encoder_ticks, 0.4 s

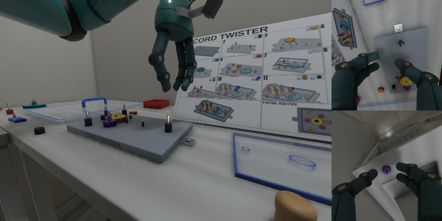R joints 115 74 -69 77 99 -97 -124, 607 -310 81, -1 6 -100, -91 42 3, 35, tips 0 -26 145, 12 26 146, -12 26 146. L joints 114 69 -53 127 -74 103 -109, 406 150 106, 2 1 -100, -96 26 -1, 29, tips 0 24 146, 12 -23 147, -12 -22 147. Torso joints 306. Base. Head 28 12. Camera 169 44 102, 86 46 -21, 47 -88 0
3359,2885,1269,2923,3173,946,635,35,0,-26,145,12,26,146,-12,26,146,3344,2837,1441,3488,1202,3223,804,29,0,24,146,12,-23,147,-12,-22,147,306,0,0,2048,2367,2183

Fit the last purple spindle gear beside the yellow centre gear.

3342,2827,1268,2894,3150,979,546,33,0,-26,146,12,25,147,-12,24,147,3347,2838,1442,3487,1205,3224,804,28,0,24,146,12,-22,147,-12,-22,147,306,0,0,2048,2366,2184
